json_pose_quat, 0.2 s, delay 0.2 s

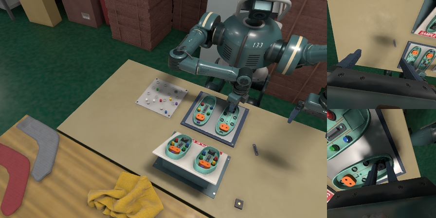R 312 73 40, 0 0 -100, -97 23 0, 25. L 471 342 270, -1 -1 -100, 0 -100 1, 110. Base. Camera 1094 148 897, -54 -33 -77, -52 86 -1
{"right": {"position": [0.312, 0.073, 0.040], "rotation": [0.002, 0.619, -0.785, -0.001], "gripper": 0.025}, "left": {"position": [0.471, 0.342, 0.270], "rotation": [0.003, 1.000, 0.000, -0.003], "gripper": 0.110}, "base": [0.000, 0.000, 0.000]}

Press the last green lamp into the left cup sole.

{"right": {"position": [0.312, 0.073, 0.048], "rotation": [0.003, 0.620, -0.784, -0.001], "gripper": 0.033}, "left": {"position": [0.471, 0.342, 0.271]}}
